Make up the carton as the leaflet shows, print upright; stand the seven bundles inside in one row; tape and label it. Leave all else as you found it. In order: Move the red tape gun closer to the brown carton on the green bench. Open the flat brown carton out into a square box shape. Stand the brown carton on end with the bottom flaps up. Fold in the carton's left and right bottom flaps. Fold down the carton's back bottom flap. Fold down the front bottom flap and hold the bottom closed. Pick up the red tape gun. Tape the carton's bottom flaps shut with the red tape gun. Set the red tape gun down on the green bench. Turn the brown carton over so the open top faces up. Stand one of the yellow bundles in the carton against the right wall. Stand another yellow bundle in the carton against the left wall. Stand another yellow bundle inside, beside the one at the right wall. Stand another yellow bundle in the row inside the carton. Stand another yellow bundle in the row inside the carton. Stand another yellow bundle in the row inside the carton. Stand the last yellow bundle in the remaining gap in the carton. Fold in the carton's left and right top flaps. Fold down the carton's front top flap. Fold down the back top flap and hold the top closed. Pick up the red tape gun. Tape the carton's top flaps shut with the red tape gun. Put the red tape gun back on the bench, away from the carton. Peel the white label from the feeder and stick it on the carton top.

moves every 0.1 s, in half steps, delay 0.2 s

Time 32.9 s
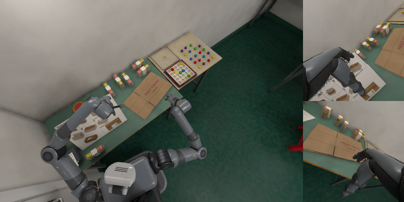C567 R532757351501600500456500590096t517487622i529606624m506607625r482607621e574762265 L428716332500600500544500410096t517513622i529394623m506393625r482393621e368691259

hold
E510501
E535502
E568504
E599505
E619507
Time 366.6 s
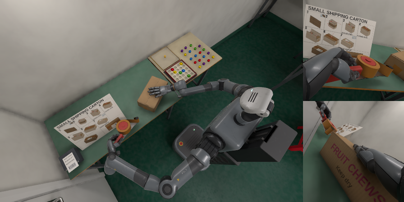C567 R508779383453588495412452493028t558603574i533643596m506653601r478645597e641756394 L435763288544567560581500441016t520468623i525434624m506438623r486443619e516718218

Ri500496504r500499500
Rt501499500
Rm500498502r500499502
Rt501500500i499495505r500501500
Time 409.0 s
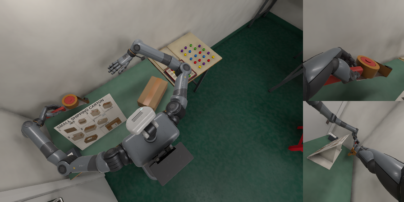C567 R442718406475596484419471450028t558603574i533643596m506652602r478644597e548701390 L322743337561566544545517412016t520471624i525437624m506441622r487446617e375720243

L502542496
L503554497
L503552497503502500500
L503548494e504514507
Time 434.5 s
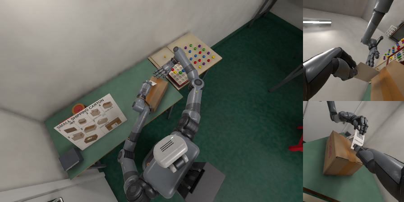C567 R521765424471594481421465449028t558603574i533643596m506652602r478644597e570711366 L490738388512559579467578447000t516459622i524446624m506445624r486457556e451753255

L498500499
L500502500
R496502495 L497510500500500497500t500495499i500506498
R491506489 L496518499498498496500
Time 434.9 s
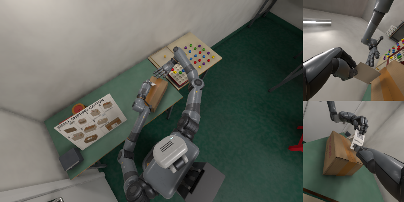C567 R521765424471594481421465449028t558603574i533643596m506652602r478644597e570711366 L489738388512559579467578447000t516459622i524446624m506445624r486457556e450753255

R489506485500498500500 L494522498498498496500e502508494
R487506483 L494522498501498496500t500493498e499506494
R488506486 L492522497500498497500
R489506487 L495522494
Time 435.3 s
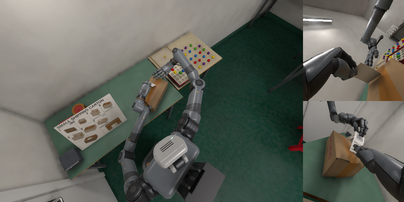C567 R519766422471594481422465448028t558603574i533643596m506652602r478644597e571711365 L488742388513560579469578446000t516459623i524447624m506445624r486457556e451754254

R489508487 L495518489
R491508486 L494518488
R491508486 L494520488e492508487
R493510485 L494518488e492506487
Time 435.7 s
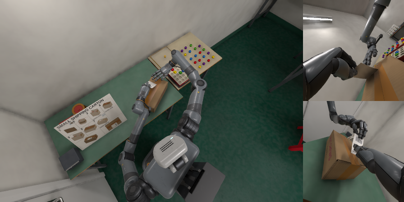C567 R517768419471594481422465448028t558603574i533643596m506652602r478644597e574711364 L487746386513560579470578445000t516459623i524447624m506445624r486457556e451756252

R493512485 L494518488
R493512485 L495518489
R493512485 L495522489
R494510488 L495522489
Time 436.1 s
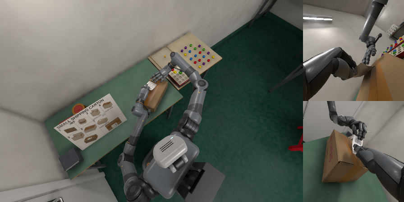C567 R515770416471594481422465448028t558603574i533643596m506652602r478644597e576710363 L486751384513560579470578445000t516459623i524447624m506445624r486457556e450758249

R494512488 L496522492
R494514488 L497518493
R495514489 L498512496
R497514490
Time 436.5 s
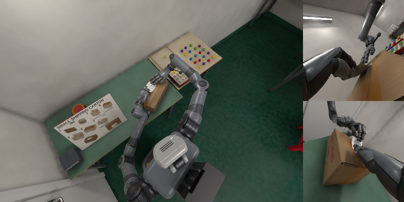C567 R514772413471594481422465448028t558603574i533643596m506652602r478644597e578710362 L485755382513560579470578445000t516459623i524447624m506445624r486457556e451760246

R497514493
R498514499
R500512500 Lt502493498
R500510500m500499501
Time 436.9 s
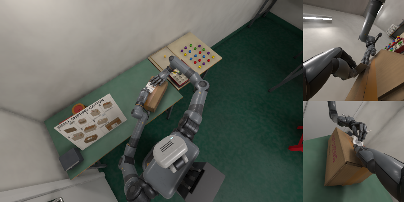C567 R513775412471594481422465448029t558603574i533643596m506653601r478644597e579711362 L485756382513560579470578445000t516459623i524447624m506445624r486457556e451760246

hold
Rm500498503r500499501
Ri500498502r500499502
Rm500497504
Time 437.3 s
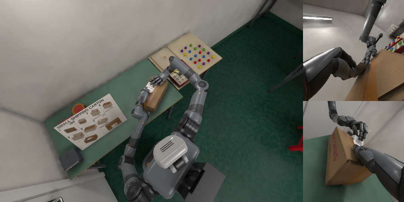C567 R513777412470593481422464448030t558603574i533644595m506655599r478645596e578712362 L485756382513560579470578445000t516459623i524447624m506446624r486457556e451760246

Rm500498503 Lt501494498i500504498m500502499
Ri500498503m500498502r500500501 Lt500498500i500501500m500501500
Ri500498503 Lt500501500i500499500m500499500
Ri500497503m500496504r500499501 Lt500502500i500499500m500498500
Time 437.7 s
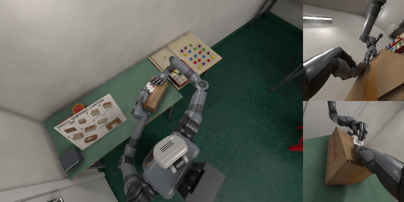C567 R513776412470593481422464448030t558603574i533644595m506655600r478645596e578713362 L485756382513560579470578445000t516459623i524446624m506446624r486457556e451760246

R500506500i500499501m500496504r500498501 L500500500t500502500i500498500m500498500
Ri500499501m500498502 Lt500503500i500497500m500497500
Ri500498502m500497503r500500499 Lt500507500i501494500m500494500r500501502
Ri500499501m500499501 Lt501508500r500501505
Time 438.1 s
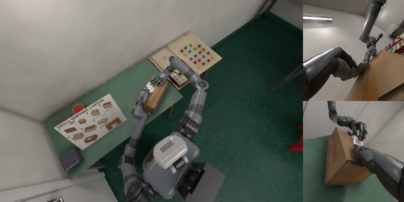C567 R513776412469593480423463449028t558603574i533643596m506653602r478643599e578713362 L485756381513560579470578445001t516461623i524445624m506444624r486457556e451760246

Rm500499500r500501498 Lt501508500i500495500r500503507
Rm500499500 Lt501506500r500502507
Rm500499500r500501497 Lr500501505
Rm500499499r500501497 Lt501502500r500500503
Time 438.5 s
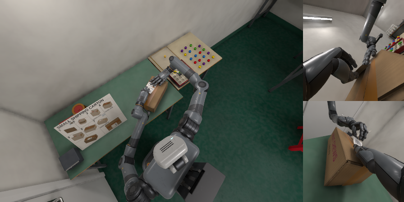C567 R513776412469593480423463448028t558603574i533642597m506653602r478643599e578713362 L485756381513560579470578445015t516470623i525439624m506438624r487459562e451760246

R501508498m500500498r500501496 Lt501500500r500500502
R499508492m500501497r500502495 Lt501499500
R495506486m500501496r500502495 Lt501498500
R492504480m500500498r500502495e514496495 Lt501498500
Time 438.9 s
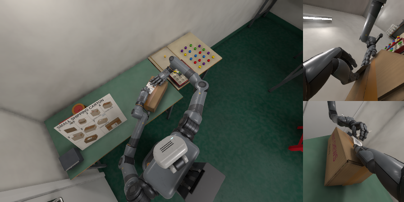C567 R513776412469593480422463449029t558603574i533643596m506654600r478644597e578713362 L485756382513560579470578445018t517472623i525438624m506438624r487460566e451760246

R489502477r500501499e515498493 Lt501497500
R489502477r500501501e515496493 L496500492
R489502477m500499502r500501501e515498493 L493500485
R491502479i500497504m500499504r500499503e516500492 L489498477t500498500
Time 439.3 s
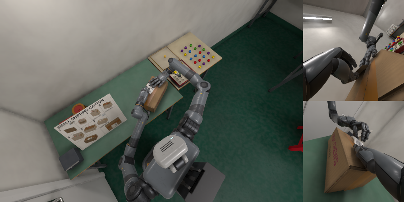C567 R511777408470593480422464449030t558603574i533644595m506654598r478646592e581712361 L485756381513560579470578445015t517470624i525438624m506438624r487460566e451760246

R492502480r500497504e511500495 L484492471501500498500i500500501
R491500479i499496504m500498504e512498494 L481480462
R490500476i499496504e512498494 L477470456t498498499
R487504471i499496504m500499502r500498502e513504492 L476464455
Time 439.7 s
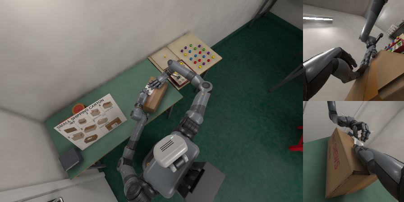C567 R509777404470593480422464449030t558603574i534645594m506655599r478646595e584712359 L482755377513560579471579446014t518469624i525438625m506438624r487460566e448762242

R486504468i499497504e518506488 L475454452
R485504467i499496505e518506488 L477452454
R485504467i499496505m500497504e514508491 L479454458t499499500
R486504468m500497503r500499501 L481456464t499499500
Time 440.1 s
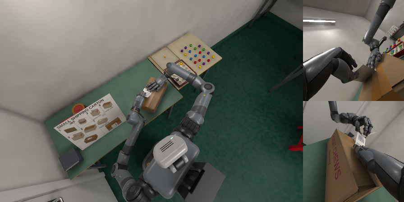C567 R506776397470593481422464448030t558603574i533644595m506655600r478644597e587712357 L477747367513559579471579446014t517469623i525438625m506438624r487460566e440760234

R488506469m500498501 L484464471
R487506473m500498501r500499501 L488476479
R489502477m500498502r500501500e509500494 L494486488
R495486486m500499500e510504493 L496494495
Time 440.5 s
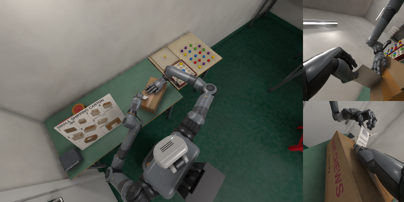C567 R503776392470593481422464449028t558603574i533642598m506653602r478644597e590713355 L474739360513559579471579446013t516468623i525438625m506438624r487460566e432756228

R500470497i500499501m500499499e510500493 L497496498
R502476501i500501498m500502496r500500499e504494498 Lt500501500
R500490500i500503497r500499500
hold
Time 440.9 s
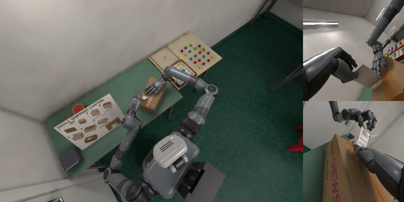C567 R502772389471594481422465448025t558603574i533640600m506649606r478645597e592713354 L473737358513560579471579446013t516468623i525438625m506438624r487460566e430755227

Ri500502498r500499500 Lt501501500
Rr500499500
Rr500503496
hold
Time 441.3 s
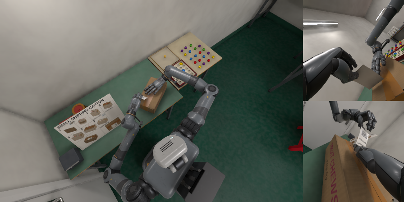C567 R502772389471594481422466448027t558603574i533643597m506650606r479641601e592712354 L473737358513560579471579446014t516469623i525438625m506438624r487460566e430755227

hold
Lt500499500
R502496504 Lt500500501i500504499m500502500
R512482531500496500500 Lt500501500i499506499m500504500
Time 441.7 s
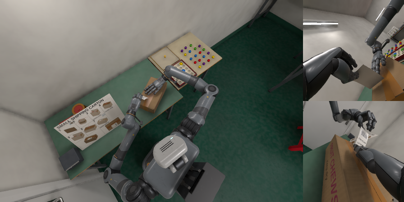C567 R502772389471594481422466448027t558603574i533643596m506650606r479641601e592712354 L473737358513560579471579446015t517469623i525438625m506438624r487460566e430755227

R522468558500494500500 Lt500501500m500504500
R528472574 Li500504500m500505500
R531482579500498500500 Li500504500m500505500
R533492578e447520529 Lm500505500
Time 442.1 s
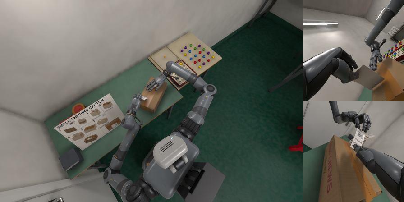C567 R504768396472594481423466446027t558603574i533643596m506650606r479641601e589714356 L473737358513559579471579446011t517469624i524443624m506441624r487460566e430755227

R534496579e439516530 L503498502i500504500m500505500
R536500580501500498500e428510532 L511492523t500496499i500500499m500500499
R532500575 L522488545t501492498i500501499m500501499r500499498
R519500548 L528488560t501489497i500502498m500501498r500500497
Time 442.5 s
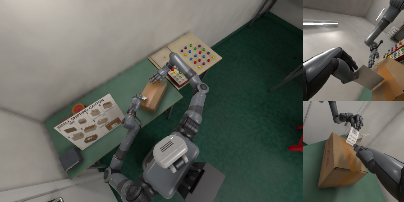C567 R512765413471594480424465446027t558603574i533643596m506650606r479641601e578718361 L473737358513560579471579446006t517470624i524447624m506447625r487460566e430755227

L530494561500498500500
L534500559t500494499i500503500m500502499r500500497
L535504560500496500500r500500497
L533508563i500503499
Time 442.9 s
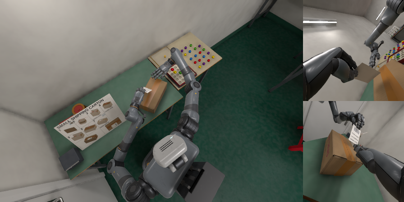C567 R516766423471594480424465446027t558603574i533643596m506650606r479641601e566719365 L479735372513560579471579445000t517462622i524448623m506448623r487460564e435754240

L530510561500496500500t501494498i500505498m500503499r500500497
L520508537m500504499
Lr500499497
hold
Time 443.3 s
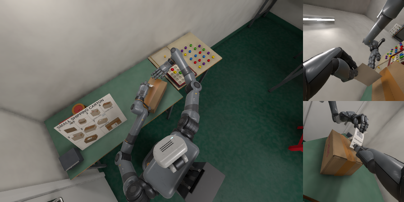C567 R516766423472594480423465446027t558603574i533643596m506650606r479641601e567719365 L486737385511560579473578444000t517462622i524448624m506448623r487460560e446754252

Lr500499498
Lt501493498r500499498
Lm500502499
R499502494 L500504500500502503500r500499499
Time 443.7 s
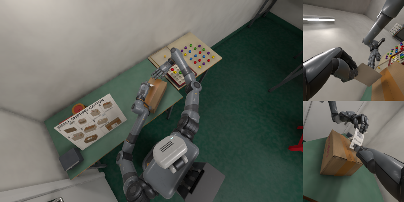C567 R516765423472594480423465446027t558603574i533643596m506650606r479641601e567719365 L487737385511560579473579445000t517462622i524449624m506449623r487459558e448754253

R495502486 L498512496500506503500
R494504481 L496520492500508503500
R492506480 L494524491499508504500
R492506480 L497522490499506504500
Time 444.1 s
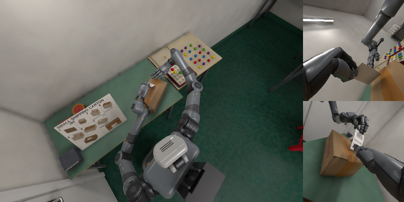C567 R516766422472594480423466446027t558603574i533643596m506650605r478641601e569719365 L487739384512560579470578445000t517462622i524448624m506449623r486457556e447753252

R492506480 L497522490500506503500
R494506478 L494522488
R492506480 L492520487
R492506480 L495520486
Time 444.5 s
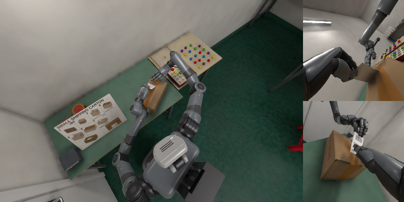C567 R514767417472594480423466446027t558603574i533643596m506650605r478641601e574719363 L486744382514560579465577447000t517462622i524448624m506449623r486457556e443752250

R494508481 L495520486
R493510483 L495520486
R491510481 L495520486
R491510481 L495520489
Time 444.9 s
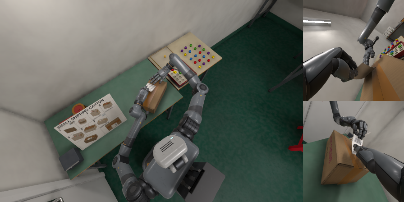C567 R512769413472594480423466446027t558603574i533643596m506650605r478641601e578720361 L484748379514560579465577447000t517462622i524448624m506449623r486457556e442755247

R493510483 L494522491
R493510483 L496522492
R493512483 L497524493
R493514485 L498518496
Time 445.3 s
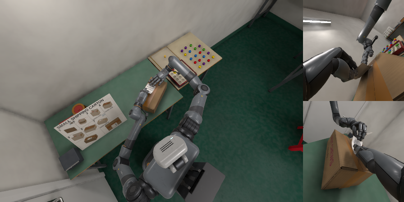C567 R511771409472594480423466446027t558603574i533643596m506650605r478641601e581720359 L483753377515560579465578447000t517462622i524448624m506449623r486457556e443757243

R495514486 L498508499
R495516489
R496516495
R498516499r500503496
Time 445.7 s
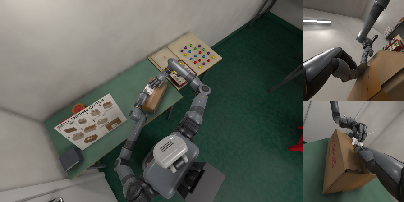C567 R509774406472594480423466446027t558603574i533643596m506650605r478641601e583721358 L483756377515560579465578447000t517462622i524448624m506449623r486457556e444759242

R500518500m500502497r500502496
R500518500r500502497
R501518498m500501498e498494503
Rm500500499r500501498e499494502
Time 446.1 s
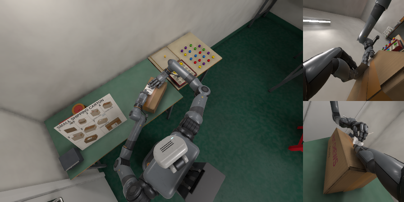C567 R509776406470593480424464446029t558603574i533643596m506654601r478644598e582723358 L483756377514560579465577447000t517462622i524448624m506449623r486457556e444759242

Ri500498502m500500498r500500498
Rm500499499r500500498
Ri500497503m500499499r500500498
Rm500499499r500497501
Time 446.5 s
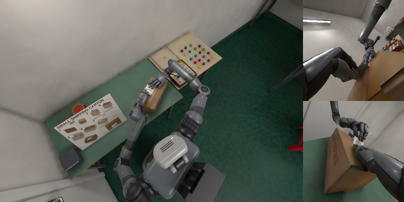C567 R509777406469593479424463446030t558603574i534644595m506655600r478645596e582722358 L483756377514560579465578447000t517462622i524448624m506449623r486457556e444759242

Rm500500498r500500497 Lt500496499i500502500m500501500
Rm500500497r500499499 Lt499500500i500501500m500501500
R500510500m500500497r500500497 Lt500501500i500499500m500499500
Rm500499499r500499499 Lt500502500i500498500m500498500
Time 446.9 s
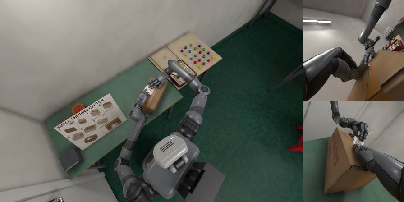C567 R509777406469593479424463446031t558603574i534645593m506656597r478646594e582723358 L483756377515560579465578447000t517462623i524448624m506449624r486457556e444759242

Ri499495507m500498501r500499500 L498500499t500502500i500497500m500497500
Rm500498503r500499502 Lt500503500i500496500m500496500
Ri499495506m500498504r500499503 Lt500504500i500496500m500496500
Ri499493508m500497504
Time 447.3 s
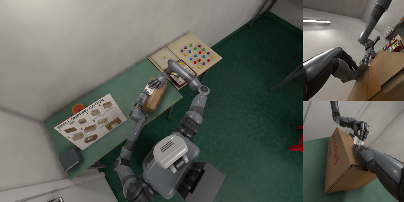C567 R509778406470593479424463446031t558603574i534646593m506655595r478646591e581723358 L483756376514560579465578447002t517465623i524446624m506447624r486457556e444759242

Ri499493508m500497505r500498503 Lt500503499
Ri499493509r500498503
Ri499492509m500497505r500498503
Ri499493508m500497505r500498504
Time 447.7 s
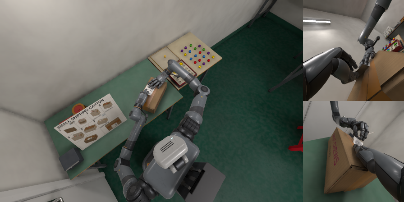C567 R509777406470593479424463446030t558603574i534645594m506655597r478645594e581723358 L483756376514560579465577447010t517469623i524443624m506443624r486457556e444759242

Ri499494507 Lt500499500
Rm500497505r500498504 Lt500498500
Ri499494507m500496505r500497504 L497500498
Rm500495506 L496500495t500498500
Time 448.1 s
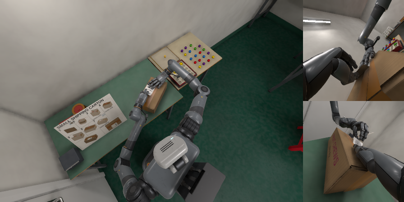C567 R509777406469593479424463446030t558603574i534644595m506655599r478645595e581723358 L483756376515560579465578447011t517470622i524443624m506443624r486457556e444759242

Rm500495506 L494500491t500497500
Ri499494506m500495506r500497504 L493498485
L491496481
Rm500494506 L490500483t499500500i500497500m500496500r500501504
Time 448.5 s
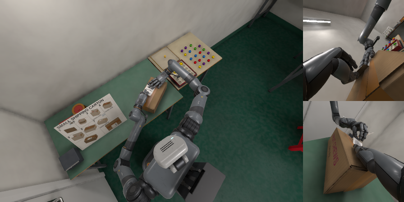C567 R509777406469593479425462446030t558603574i533644595m506654600r478645596e581723358 L483756375514560579465578447009t518469623i524443624m506443624r486457556e443759241

Ri499493507r501495505 L491502486i500496501m500495501r500503506
Ri499493507m500495506r501495505 L492502484t499501501r500503507
Rm500495506 L490502483t500501501r500501506
Rr500498502 L490502483i500499500m500499500r500500504
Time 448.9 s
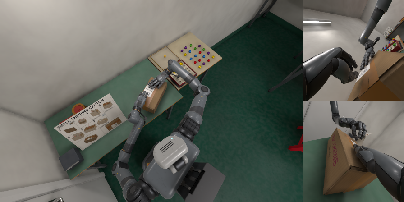C567 R509777406468593479425462446028t558603574i533643596m506653601r478644598e581723358 L481756371514560579465578447011t517467623i525440625m506440624r487460561e441759237

L491502486r500499503
Rr500498501 L492502487
L494502491i500499500
Rr500498502
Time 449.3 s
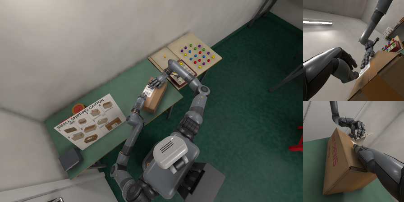C567 R508777406468593479425462446028t558603574i533642597m506653601r478644598e581723358 L479756367514560579465578447013t517468624i525439625m506438624r487460566e439760233

hold
Rm500495505r500499502
Rr500498503
Rr500498502
hold
L499502504
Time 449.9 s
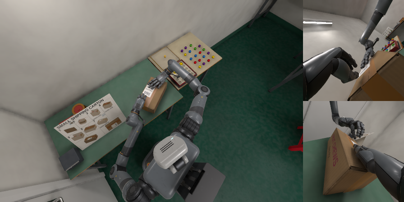C567 R509777406469593479425462446028t558603574i533642596m506653601r478644597e581723358 L478756366514560579465578447014t517468624i525438625m506438624r487459566e438760232

hold
Rr500498503 L499502504
Ri499493507
Rm500494506
R503512502r500498502 L499500502
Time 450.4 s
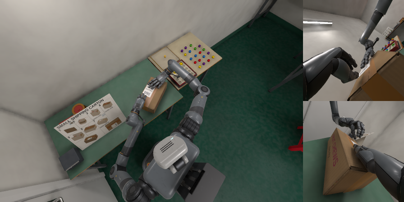C567 R509777406469593479425462446028t558603574i533642596m506653601r478644597e581723358 L478756366514560579465578447014t517468624i525438625m506438624r487459566e438760232

R503504502 L498496496
R503496500i499493507m500494506 L494492491
R497490488i499494507m500494506 L491484486
R492488474m500495506r500501499 L490474480
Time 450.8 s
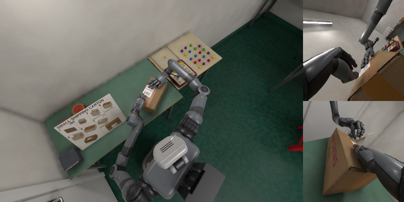C567 R509776406469593479424463446027t558603574i533641598m506652602r478643598e582722358 L478755366515560579465578447014t517468624i525438625m506438624r487459566e438759232

R483490458 L489464475
R478496449m500499502r500502498 L488460472
R478504449i500500501m500502498r500501499e521480491 L486458472
R480510456500500500500i500501499m500503497 L487458473
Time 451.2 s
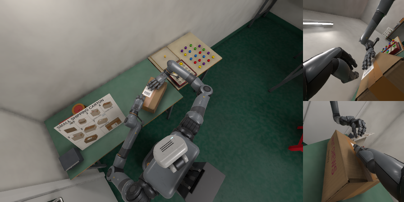C567 R507774401471594480424465446022t558603574i533637603m506647607r478643598e586719357 L476750362514560579465578447014t517468624i525438625m506438624r487459566e434757228

R486516468i500501499m500503497 L489464477
R492520480i500501498m500500499 L491468481
R495520489m499500500 L492476487
R498520496i500500499m500500499 L494484491
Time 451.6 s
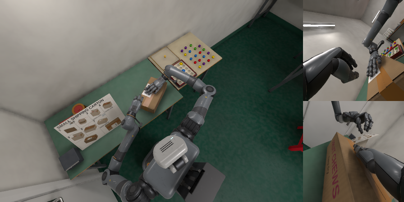C567 R502775391471594480423465446026t558603574i533639601m506651604r478644597e590717355 L473741356514560579465578447014t517468624i525438625m506438624r487459566e427753225

R500518497i500501500m500499501
Ri500499501
hold
R502510501i500498503
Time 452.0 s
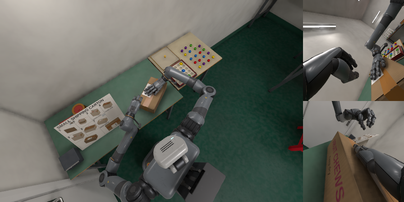C567 R502777390469593479424463447030t558603574i533644595m506655599r478646596e590718354 L472737353515560579465577447014t517468624i525438625m506438624r487459566e425750223

R505508506i499497504m500497504
R508506513m500496505
R511506523i499498503r500497503 L499500502
R514508532i499497503m500495507
